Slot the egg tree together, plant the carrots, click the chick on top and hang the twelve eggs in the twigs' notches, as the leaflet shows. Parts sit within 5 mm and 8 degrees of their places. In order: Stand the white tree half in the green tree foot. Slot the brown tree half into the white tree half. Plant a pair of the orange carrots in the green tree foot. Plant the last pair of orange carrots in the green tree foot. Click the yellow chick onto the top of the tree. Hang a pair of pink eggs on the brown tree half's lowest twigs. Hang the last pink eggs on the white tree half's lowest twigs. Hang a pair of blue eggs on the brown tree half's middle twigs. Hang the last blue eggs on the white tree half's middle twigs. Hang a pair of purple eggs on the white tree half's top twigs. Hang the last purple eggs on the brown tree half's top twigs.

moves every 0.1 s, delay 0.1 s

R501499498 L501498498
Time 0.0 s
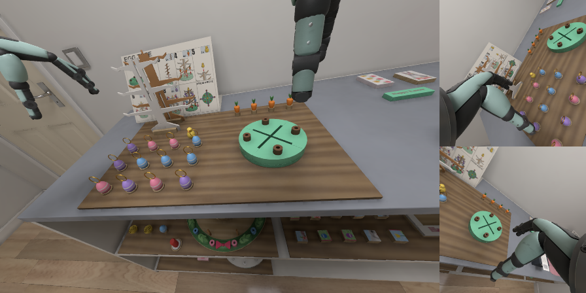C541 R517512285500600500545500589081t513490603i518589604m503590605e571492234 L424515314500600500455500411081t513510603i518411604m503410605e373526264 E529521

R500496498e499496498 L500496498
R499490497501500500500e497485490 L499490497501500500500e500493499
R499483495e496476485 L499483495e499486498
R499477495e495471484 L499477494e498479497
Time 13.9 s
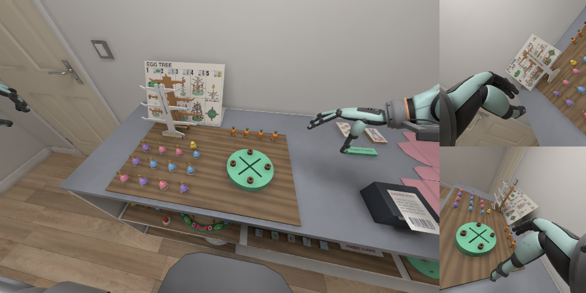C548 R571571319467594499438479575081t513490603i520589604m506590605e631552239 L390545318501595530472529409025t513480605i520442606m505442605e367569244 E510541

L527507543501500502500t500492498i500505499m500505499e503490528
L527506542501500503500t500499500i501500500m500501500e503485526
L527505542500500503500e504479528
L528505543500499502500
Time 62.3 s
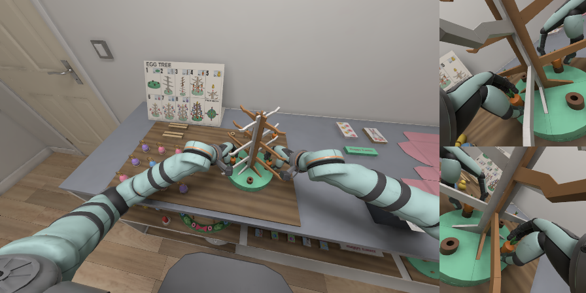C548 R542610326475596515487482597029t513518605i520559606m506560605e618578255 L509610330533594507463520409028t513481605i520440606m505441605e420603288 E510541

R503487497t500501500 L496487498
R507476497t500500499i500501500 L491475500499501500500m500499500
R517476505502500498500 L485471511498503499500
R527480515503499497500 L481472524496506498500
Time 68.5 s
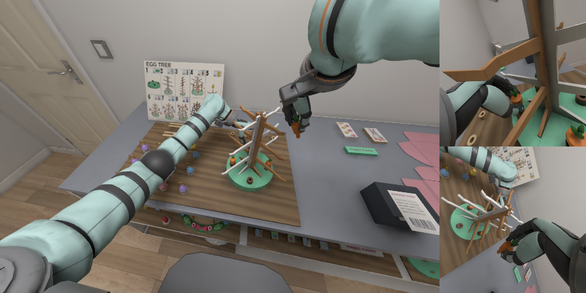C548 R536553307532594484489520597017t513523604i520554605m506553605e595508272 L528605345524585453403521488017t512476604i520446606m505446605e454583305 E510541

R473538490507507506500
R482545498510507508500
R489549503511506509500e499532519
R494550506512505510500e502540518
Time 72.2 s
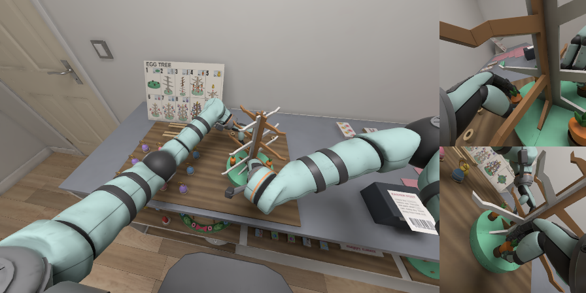C548 R524609312506599516513483598018t512523605i520553605m505552605e588545288 L528611346523585453403520487018t513476605i521446606m505446605e455583304 E510541

Rt500498500i500502500m500502500 Lt500502500i500498500m500497500
Rt500497500i500503500m500503500 Lt500503500i500498500m500497500
Rt500497500i500505500m500505500 Lt500504500i500495500m500497500
Rm500505500
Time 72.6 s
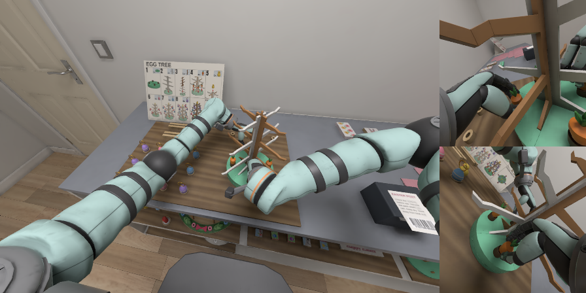C549 R524610312506599516513483598023t512520605i520556605m505555605e588545288 L528611345523585452403520488023t513479605i521443606m505443605e456583304 E510541

Rt501499500 Lm500498500
Li499500499
hold
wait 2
R499487497 L496489504
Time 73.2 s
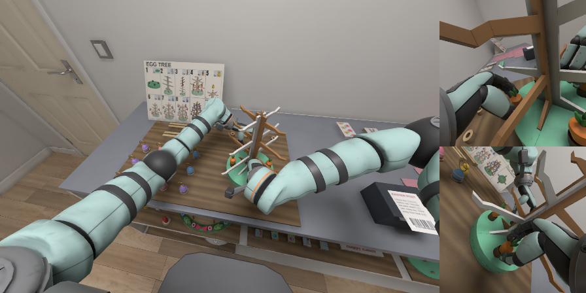C548 R524610312506599516513483598028t513519605i520559605m505559605e588545288 L528611345523585452403520488028t513481604i520441605m505440605e456583304 E510541

R498474494 L493479510501499501500t500502500i500498500m500498500
R498464491497499500500 L491472515504497502500
R498457489494498500500 L488469519507494504500
R497452487491497499500 L481470524509491506500
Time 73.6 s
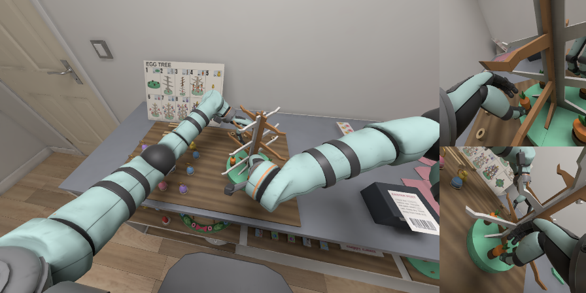C549 R523598309505599513512486598028t513519605i520559605m505560605e590534286 L525602351522587457403518486031t512482604i520439605m505439605e454576308 E510541

R498450485488495499500 L474474527510490507500
R501449485485494499500 L465483523509490508500
R504449486484494499500 L459492517509489509500
R507450487483493499500e516480481 L455501508509490509500
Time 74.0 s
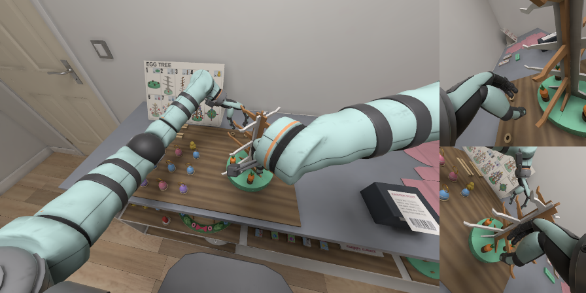C548 R524576303506600495504505600028t513519605i520559605m505560605e594518278 L512593363517595472404509473032t512483604i520439605m505438605e443573310 E510541

R512453490483491500500 L453507500508491509500
R520458496484490501500 L453511495508493509500
R530463502485490501500 L454512492508494508500
R540474509488490502500 L455514489509495507500
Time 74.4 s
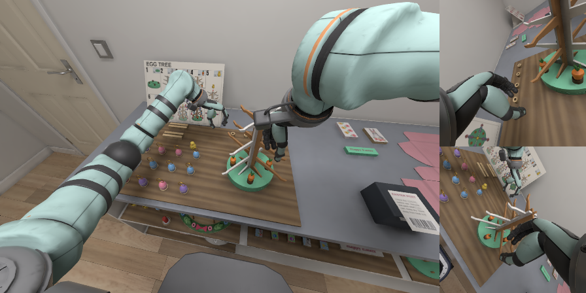C549 R531557300508596473491528596028t513519605i520559605m505560605e603514269 L491597364507599487408502461032t512483604i520439605m505438605e424580305 E510541

R547486515492491503500 L456515487511496507500
R549496518495492504500 L459518487512496507500
R549503519498493504500e524526485 L465521489513496506500
R548508519501494505500 L477521493511496506500
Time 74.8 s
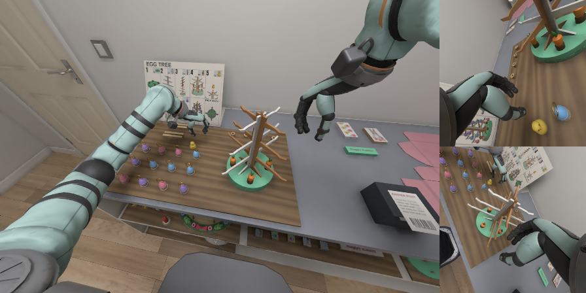C548 R551552306507593463476537590028t513519605i520559605m505560605e615522261 L472605360497600506411500454032t512483604i520439605m505438605e407588294 E510541

R548511519503494505500 L489518497507497505500
R549513517504495505500 L496510499504498503500
R549515515505496506500
R548517512506496507500 L500499499500500500500
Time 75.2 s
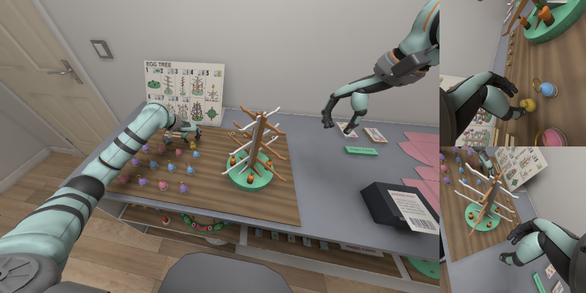C548 R572558315501595468465531589028t513519605i520559605m505560605e624533251 L467612359491598516413500451032t512483604i520439605m505438605e405592290 E510541

R547518509508496507500
R547519507509496508500
R547520505509496508500
R547522503510497509500
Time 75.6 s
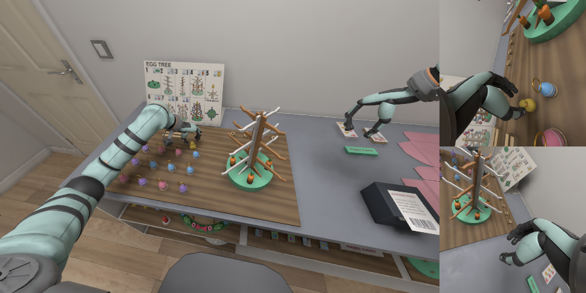C548 R593567320491597479457515589028t513519605i520559605m505560605e630540240 L467612359491598515413500451032t512483604i520439605m505438605e405592290 E510541

R547522501511497509500
R547523499512497509500
R545523498511498510500
R537519498509498508500
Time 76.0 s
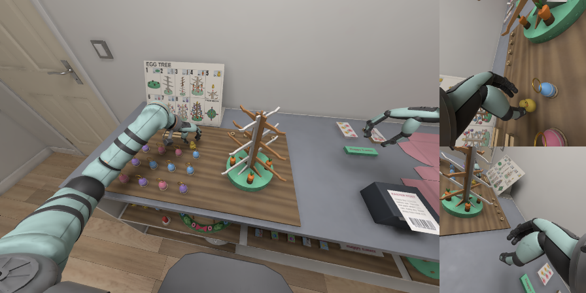C548 R614578321476597494453494588028t513519605i520559605m505560605e632547231 L467612359491598515413500451032t512483604i520439605m505438605e405592290 E510541

R526513498507498505500
R513506499504499502500
R502501499
hold
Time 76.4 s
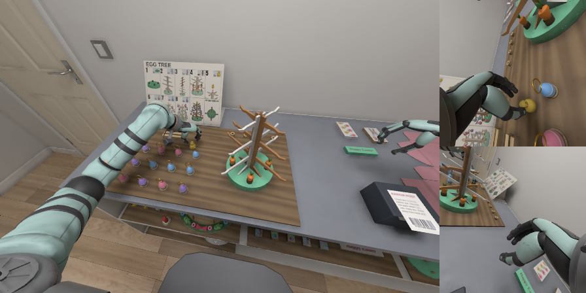C548 R624583321469595502452482586028t513519605i520559605m505560605e632551231 L467612359491598515413500451032t512483604i520439605m505438605e405592290 E510541

hold
R499498499500500500500
hold
hold
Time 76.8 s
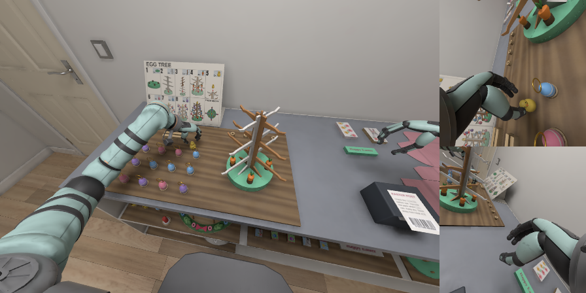C548 R624583321469595502452483586028t513519605i520559605m505560605e632551231 L467612359491598515413500451032t512483604i520439605m505438605e405592290 E510541

hold
R498498499
L498499499
hold
hold
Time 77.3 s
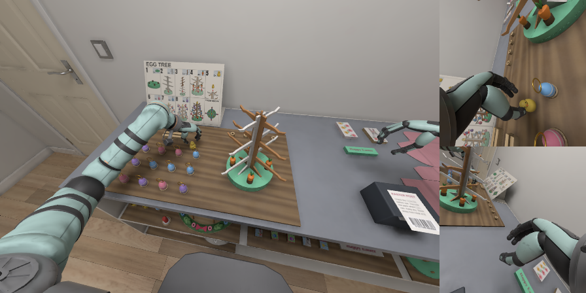C548 R624583321469595502452483586028t513519605i520559605m505560605e632551231 L467612359491598515413500451032t512483604i520439605m505438605e405592290 E510541

hold
L498505501500504500500
L497512502500507500500t500497500i500502500m500502500
R498498499 L498514502500506500500t500491500i500508500m500508500
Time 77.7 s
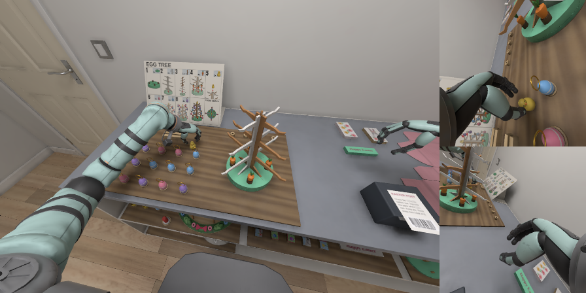C548 R624583321469595502452483586028t513519605i520559605m505560605e632551231 L466615360492598516410500456031t513482604i520439605m505439605e405593290 E510541

L498513501t500489500i500511500m500511500
L498508500500501500500t500497499i500501500m500501500
Lt501491498i500503499m500503499
Lt500501500i500504500m500504500
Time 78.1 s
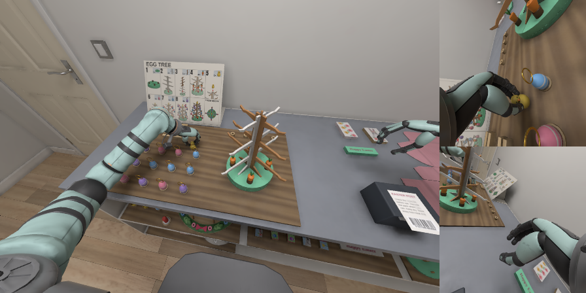C548 R623583321469595502452483586028t513519605i520559605m505560605e632551231 L466619360492598516409500458016t513473604i520445605m505445605e406594289 E510541

Lt500497500i500503500m500503500
Lt501492498i499505499m500504499
Lt502484495i499505498m500505498
R499497499 L499498499i499506498
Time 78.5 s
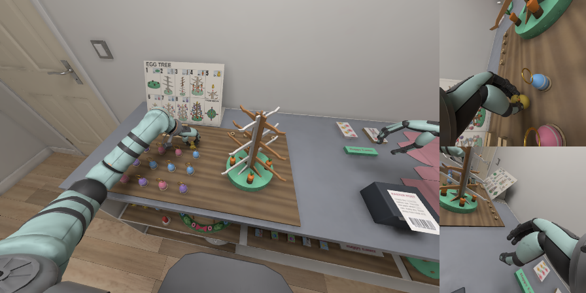C548 R623583321469595502452483586028t513519605i520559605m505560605e632551231 L466619360492598516409500458011t513472604i520448605m505448605e406594289 E510541

R499491498e499504503 L499492499t501485495i499508498m499507497e496487502
R499483498e497503503 L499482499501500499500t501486495e491470502
R499476497e496497504 L499476499e491460502
R499474497e495493506 L499474498e494459502
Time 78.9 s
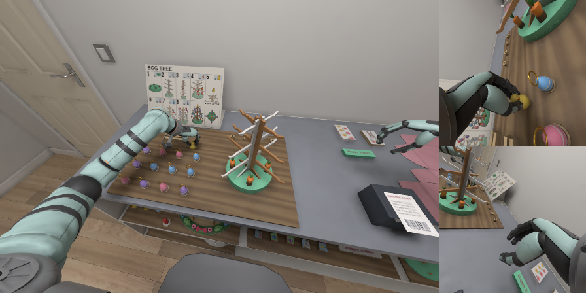C547 R624582323469595502452482586028t513519605i520559605m505560605e632556233 L466618363493598517409500458010t513471604i520448606m505448605e403589292 E510541

R499476499e495492507 L499476498e497463502
R499480501e494492507 L499481500e499467501
R499489501e494494506 L499489500499500500500e501474500
Re496500505 L499496500e501485501
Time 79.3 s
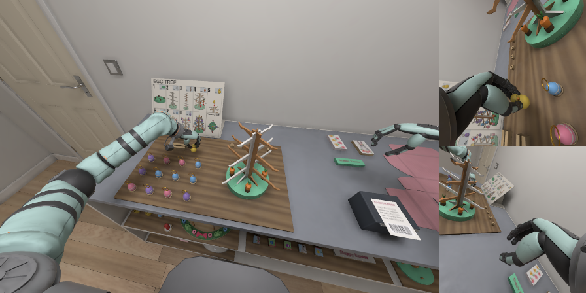C545 R625585328469595502452482586028t513519605i520559605m505560605e630563240 L467620368493598516409500458010t513471604i520448606m505448605e402584297 E510541

hold
hold
hold
hold
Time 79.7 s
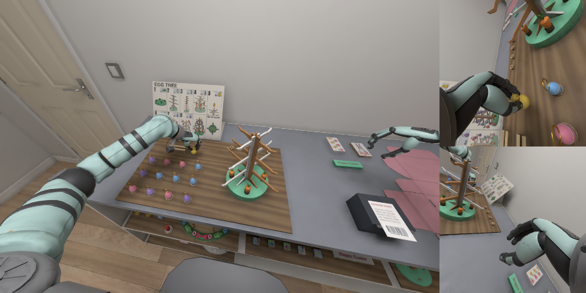C545 R625586328469595502452483586028t513519605i520559605m505560605e630564240 L467621368493599516409500458010t513471604i520448606m505448605e402584297 E510541

L499490498
R499498499 L499483498
L500481499
L500483500t501487496i498509497
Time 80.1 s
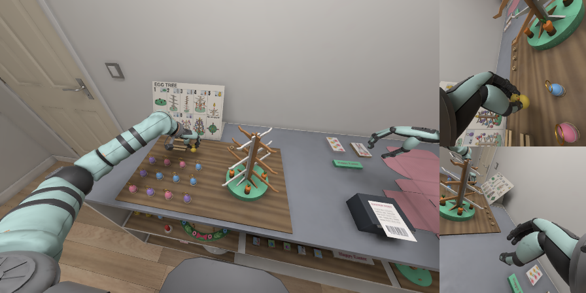C545 R625585328469595502452483586028t513519605i520559605m505560605e630564241 L467616368493598516409500458010t513471604i520448606m505448605e401581298 E510541

L499489499
hold
hold
hold
B499503500
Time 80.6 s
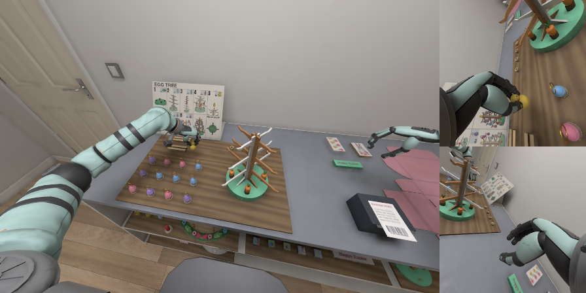C545 R625585328469595502452483586028t513519605i520559605m505560605e630564241 L467613368493598516409500458010t513471604i520448606m504448605e401580298 E510541

B498514500
B495528500
B493540500
B491550500
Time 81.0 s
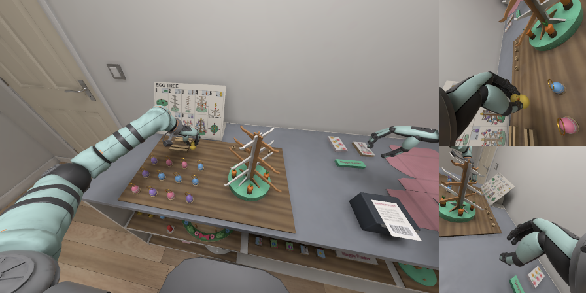C545 R623586328469595502452482586028t513519605i520559605m505560605e624564240 L465613367492598516409499458010t513471604i520448606m504448605e394580298 E510541

B490556500
R498498498 B490556500
B490552500
B491545500
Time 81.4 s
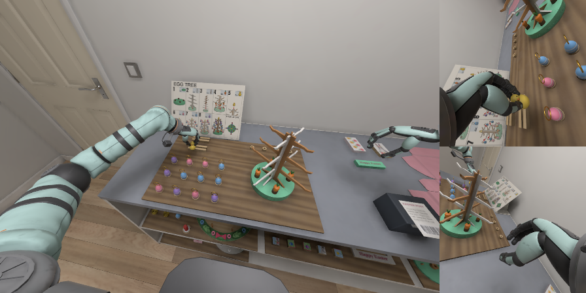C545 R625585328470595502452483586028t513519605i520559605m505560605e629564240 L468614368493599516409501458010t513471604i520448606m504448605e400580298 E510541

L504498499 B494534500
B497520500
hold
hold
